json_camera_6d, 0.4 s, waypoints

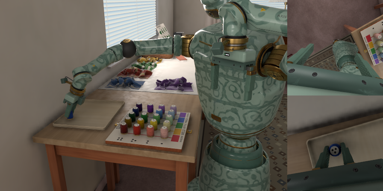R -352 83 1218, -39 82 43, 27 -34 90, 30. L 248 -15 736, 4 94 35, -51 -28 81, 110. Base. Camera 524, -3 -94 -35
{"right": {"position": [-0.352, 0.083, 1.218], "rotation": [-0.880, -0.468, 0.085, 0.268, -0.342, 0.900], "gripper": 0.030}, "left": {"position": [0.248, -0.015, 0.736], "rotation": [-0.858, 0.206, -0.471, -0.513, -0.280, 0.812], "gripper": 0.110}, "base": [0.000, 0.000, 0.000]}

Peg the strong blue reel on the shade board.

{"right": {"position": [-0.304, 0.034, 1.195], "rotation": [-0.880, -0.468, 0.084, 0.268, -0.342, 0.901], "gripper": 0.024}, "left": {"position": [0.248, -0.015, 0.735], "rotation": [-0.858, 0.206, -0.471, -0.513, -0.280, 0.811], "gripper": 0.110}, "base": [0.000, 0.000, 0.000]}
